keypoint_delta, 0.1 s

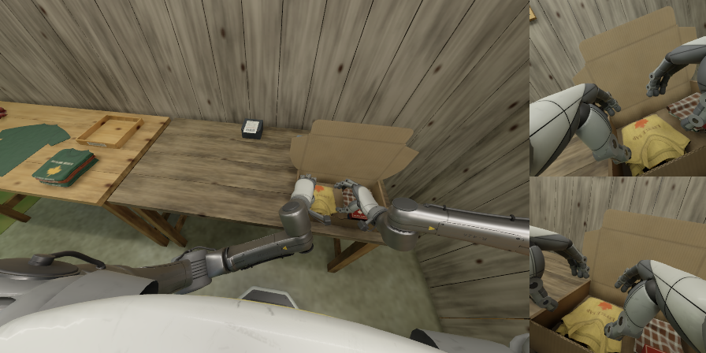R 285 591 361, -39 82 42, 13 -40 91, 71, tips 12 7 134, 25 94 136, 6 94 135, -12 95 131. L 181 590 378, 34 88 33, -14 40 -91, 70, tips 11 -7 134, 25 -94 136, 7 -94 135, -11 -95 132. Base. Head 9 52. Camera 735, 0 78 62, 100 0 0

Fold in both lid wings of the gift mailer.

R502495499501498504500502496t500500500i500500500m500500500r500500500 L498495498500502498501497505t500500500i500501500m500501500r500501500 B500500500
